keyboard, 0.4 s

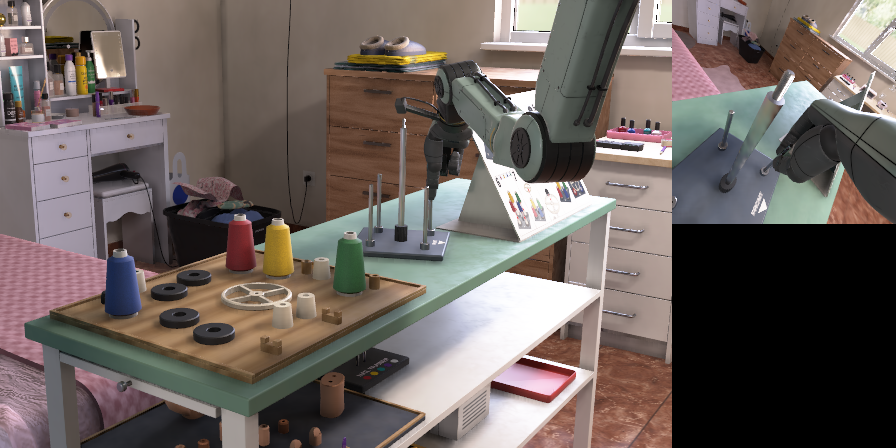R 192 356 1684, -11 99 6, 16 -4 99, 0, tips 20 43 148, 22 64 150, 8 54 76, -14 52 67. Base. Camera 464, 0 25 97, 100 -1 0

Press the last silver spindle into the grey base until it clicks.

> d1 f4 s1 thumb 0 3 -1 index 1 -3 -1
